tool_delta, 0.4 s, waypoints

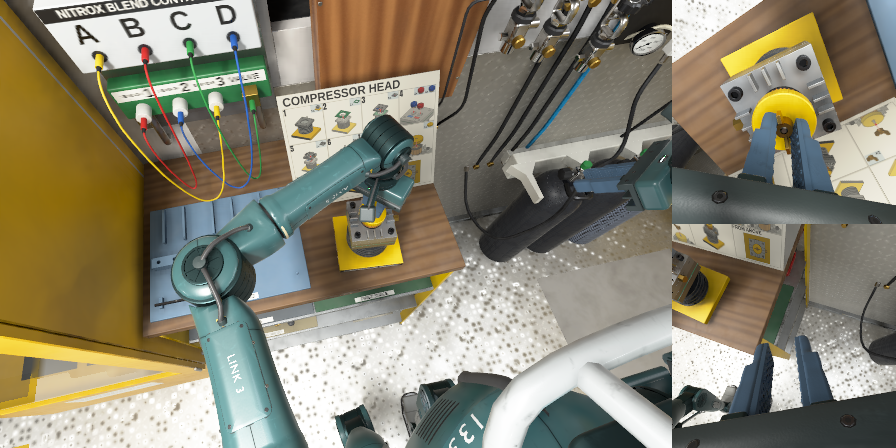R 419 501 315, -39 82 42, 73 0 68, 20. L 76 629 329, 0 100 0, -86 0 51, 14. Base. Camera 807, 0 91 42, 100 0 0

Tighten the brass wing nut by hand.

L500500500500500500529 B500500500
